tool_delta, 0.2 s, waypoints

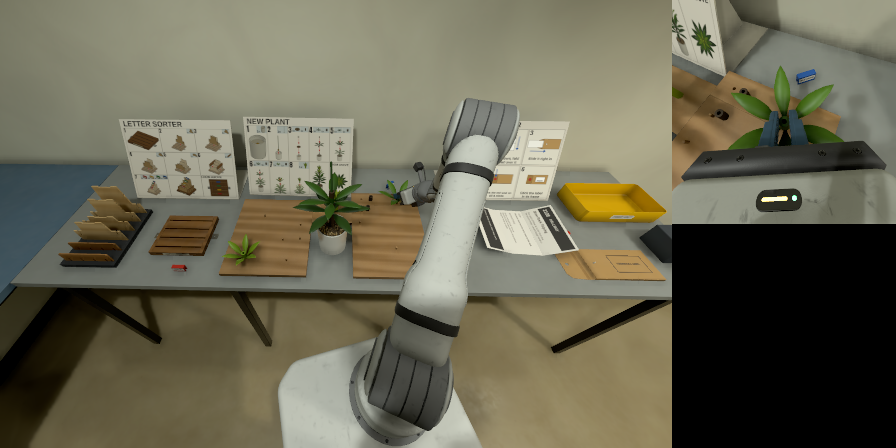R 240 686 743, -35 68 65, 88 -1 48, 14. Base. Camera 739, 0 75 66, 100 0 0

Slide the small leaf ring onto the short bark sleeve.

R515482467500500500486 B500500500
